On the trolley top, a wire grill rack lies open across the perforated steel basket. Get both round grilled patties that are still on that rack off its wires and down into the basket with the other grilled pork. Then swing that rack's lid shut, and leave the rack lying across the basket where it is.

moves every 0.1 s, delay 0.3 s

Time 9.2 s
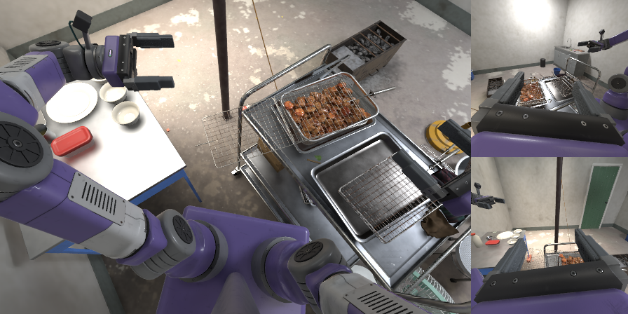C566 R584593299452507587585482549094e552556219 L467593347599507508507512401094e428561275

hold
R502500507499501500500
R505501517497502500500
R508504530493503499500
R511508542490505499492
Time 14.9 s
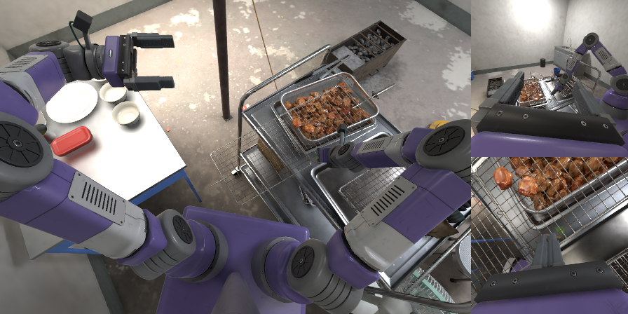C566 R583705343497588547600500505004e592585286 L467593347599507508507512401094e428561275

R490475529501483500540
R489488536501479500533
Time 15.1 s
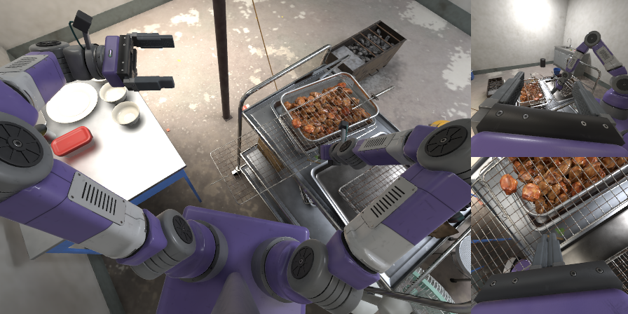C566 R583700345497588547600500507004e590583285 L467593347599507508507512401094e428561275

R488496541501477501500
R489498540501478501500
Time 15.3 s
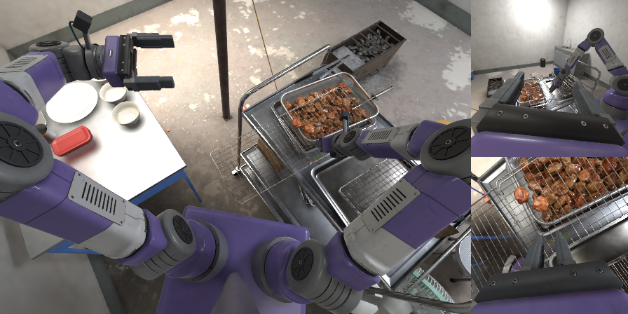C566 R581693350492588547599500517032e588579282 L467593347599507508507512401094e428561275

R491498532501483500500
R493498523501490500500
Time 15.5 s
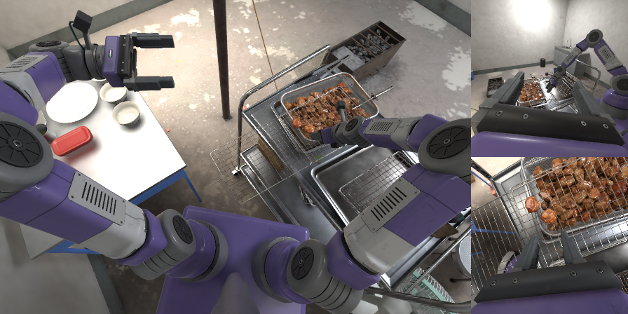C566 R579692358485588545595500532046e589581284 L467593347599507508507512401094e428561275

R496499512500495500500
R499500504
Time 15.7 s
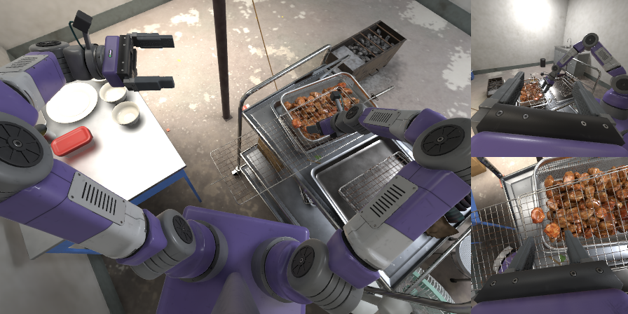C566 R576691366477588543588500547058e591586287 L467593347599507508507512401094e428561275

R500500501
hold
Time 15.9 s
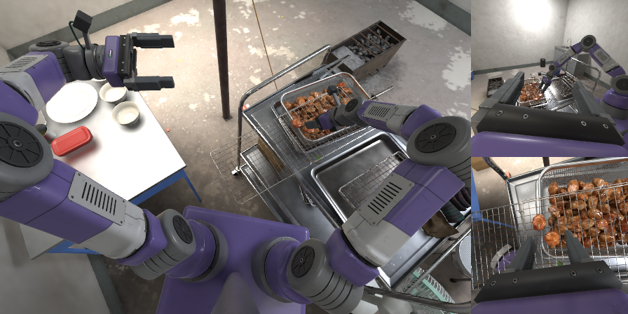C566 R575691371475587542585500552058e591589290 L467593347599507508507512401094e428561275

R500502500
R500510499
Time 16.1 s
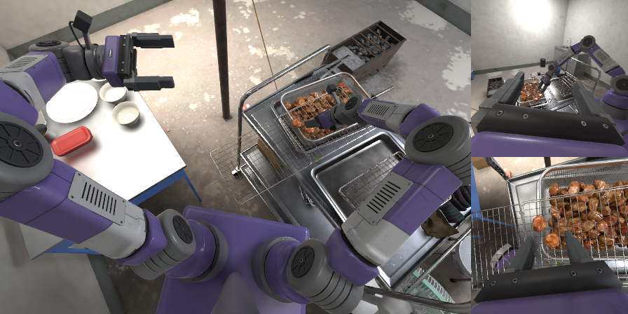C566 R575691371474588541585500553058e591590291 L467593347599507508507512401094e428561275

R500519498
R500526499500501500500
R500529500500501500497
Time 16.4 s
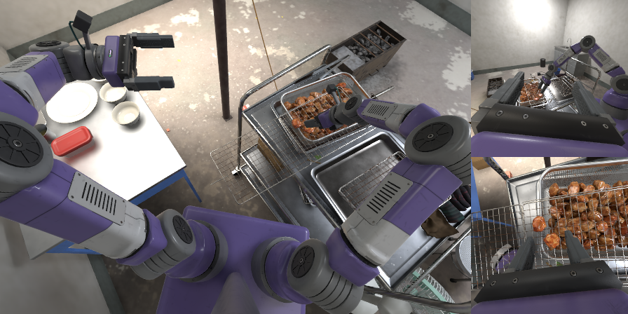C566 R575691371475588541585500553058e591590291 L467593347599507508507512401094e428561275

R500525500
R500518501
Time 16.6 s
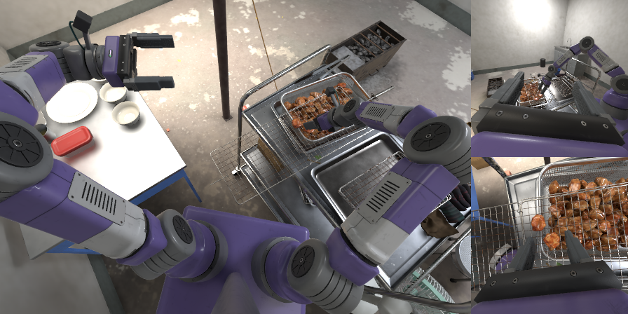C566 R575695371475588541585500553058e592592292 L467593347599507508507512401094e428561275

R500509501501500500497
hold
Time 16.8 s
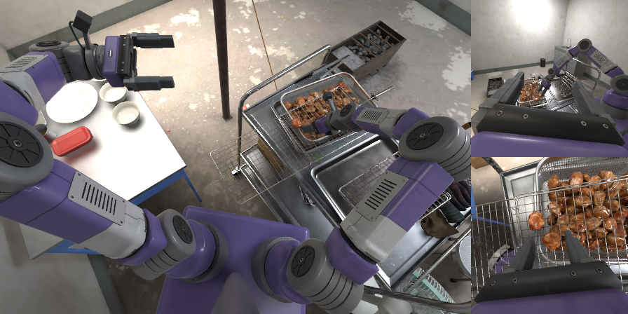C566 R575701371475588541585500552058e593596294 L467593347599507508507512401094e428561275

R500500499500500500497
R500499500
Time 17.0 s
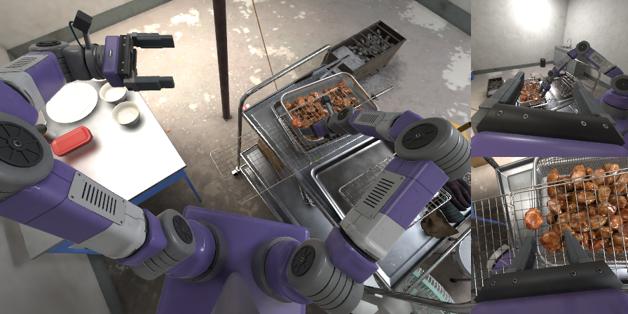C566 R575705371475588541586500552055e593599296 L467593347599507508507512401094e428561275

R500499500500500500497
hold
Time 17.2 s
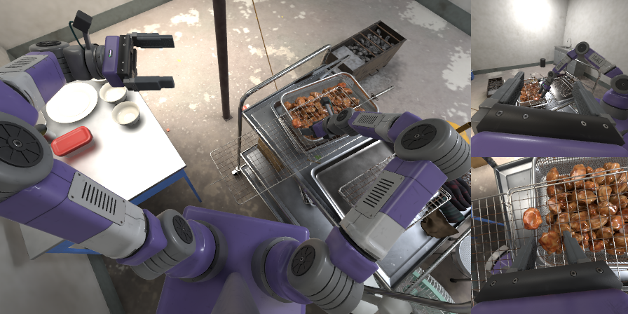C566 R575706371475587542585500552052e594600296 L467593347599507508507512401094e428561275

R500500500500500500497
hold
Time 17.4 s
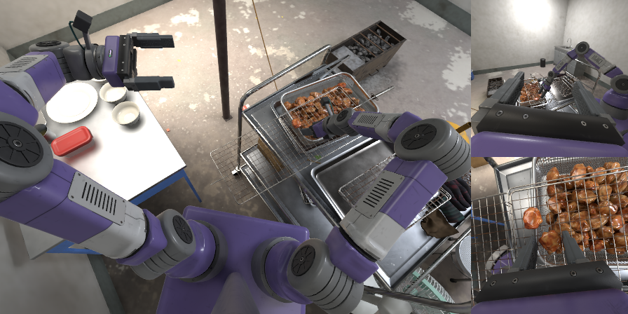C566 R575706371475587542586500552049e594600296 L467593347599507508507512401094e428561275

R499500500500500500497
hold
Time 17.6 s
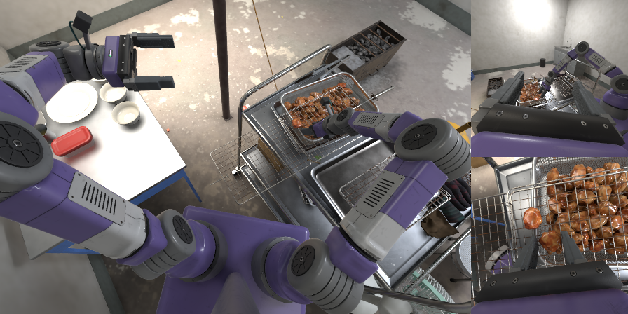C566 R575706371475587542586500552046e594600296 L467593347599507508507512401094e428561275

R500500500500500500497
hold
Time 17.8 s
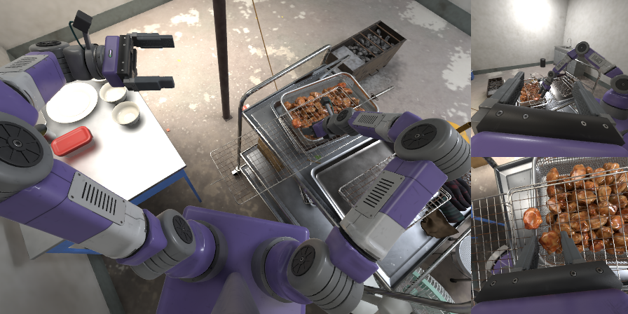C566 R575706371475587542586500552043e594600296 L467593347599507508507512401094e428561275

R501501500500500500497
R500501500
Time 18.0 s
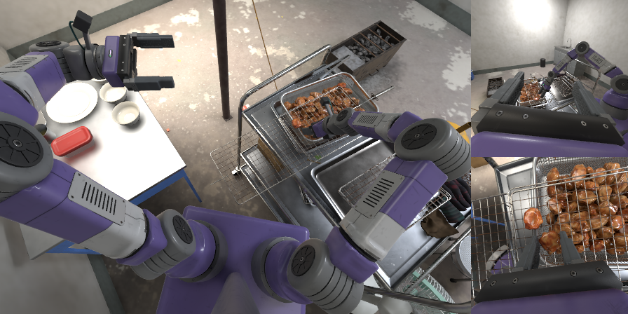C566 R575706371475587542586500552040e594600296 L467593347599507508507512401094e428561275

R500501501500500500497
hold
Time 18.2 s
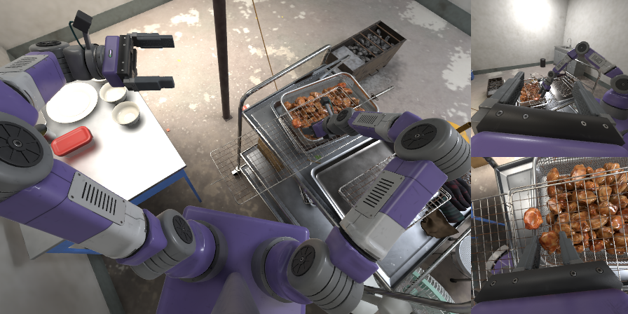C566 R575706371475587542586500552038e594600296 L467593347599507508507512401094e428561275

R500500500500500500497
hold
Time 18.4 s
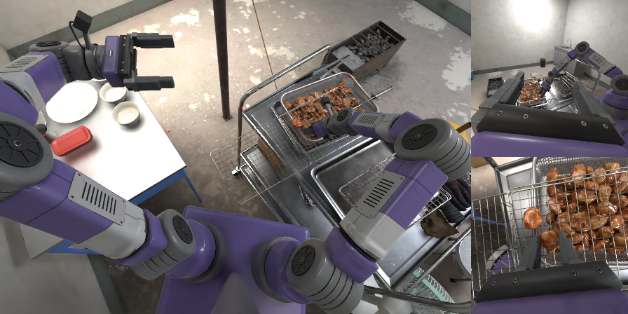C566 R575706371475587542586500552036e594600296 L467593347599507508507512401094e428561275

R500501500500500500497
R500501500500500500497
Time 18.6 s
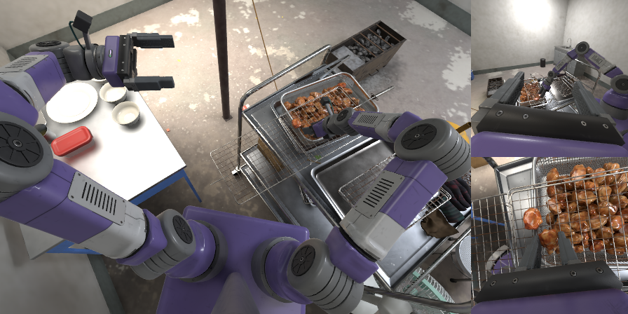C566 R575706371475587542585500552034e594600296 L467593347599507508507512401094e428561275

hold
R500501500500500500497
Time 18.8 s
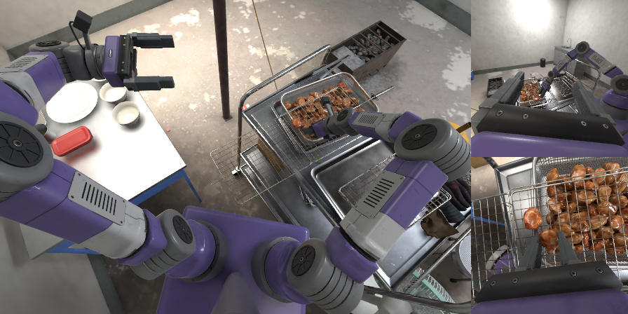C566 R575706371475587542585500552034e594600296 L467593347599507508507512401094e428561275

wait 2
R500493500
R499483502e498490495
R497474511e494488497
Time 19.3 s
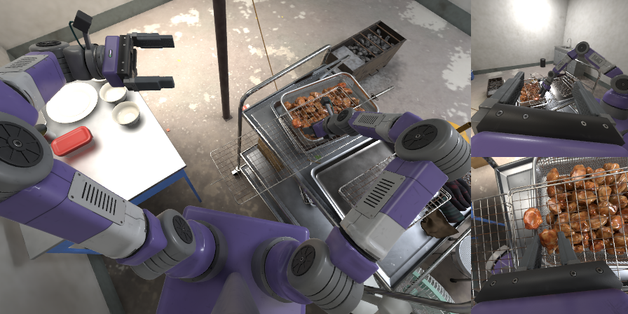C566 R575706371474587542585500552033e594600296 L467593347599507508507512401094e428561275

R495472521501501500500
R491481534502501501500
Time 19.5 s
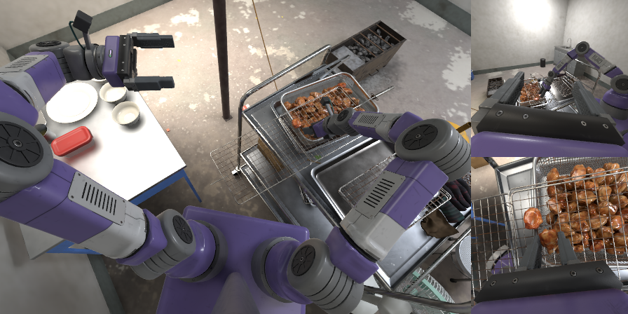C566 R575705371474587542585500552033e594599295 L467593347599507508507512401094e428561275

R489493545503502502500
R487500549504502503500
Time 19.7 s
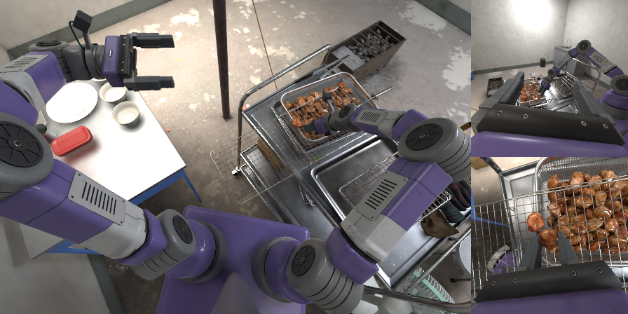C566 R575699373474587542586500552033e593596294 L467593347599507508507512401094e428561275

R487500549505502502500
R487500548504502502500
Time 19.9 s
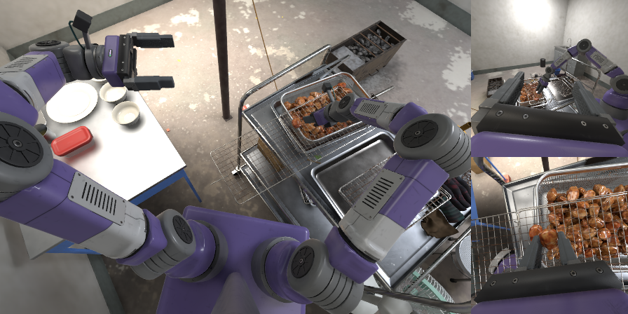C566 R573695380474586543586500551033e590596297 L467593347599507508507513401094e428561275

R488500546504502502500
R491500537
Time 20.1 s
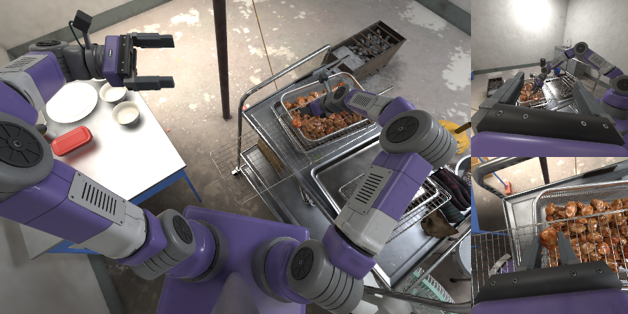C566 R570695390473585546587500550033e587601302 L467593347599507508507512401094e428561275

R494500525502501501500
R497500513
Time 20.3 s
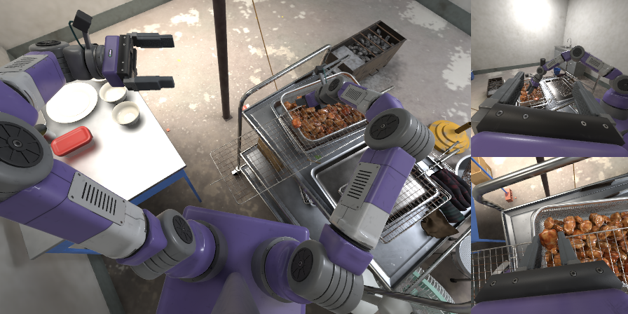C566 R568695400473583549587500549033e583607308 L467593347599507508507512401094e428561275

hold
hold
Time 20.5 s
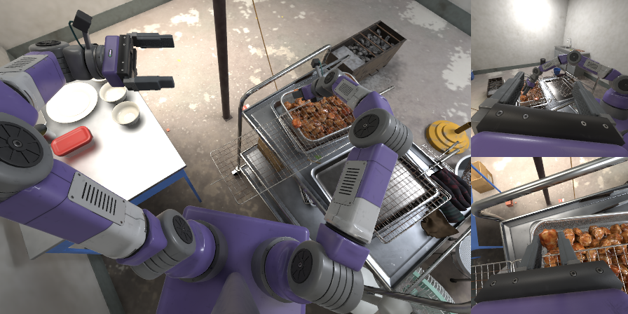C566 R566695409472582550588500548033e579614312 L467593347599507508507512401094e428561275

hold
R500511500501500500500
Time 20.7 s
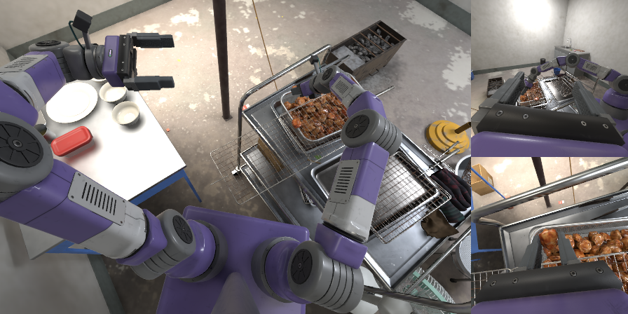C566 R565695412472581551588501547033e577617313 L467593347599507508507512401094e428561275

R500523500
R500533500
